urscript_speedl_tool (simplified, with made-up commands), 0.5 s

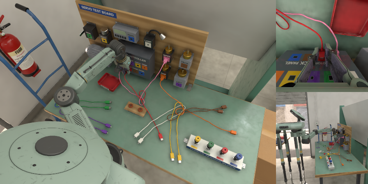R -133 921 794, 8 98 19, -90 -1 44, 17. Base. Camera 1008, -5 83 56, 100 6 0

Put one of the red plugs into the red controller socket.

speedl(in_tool([-0.020, -0.002, 0.006, 0.00, 0.00, 0.00]), a=5)
rq_move(255)
set_base([-0.001, 0.000, 0.001])
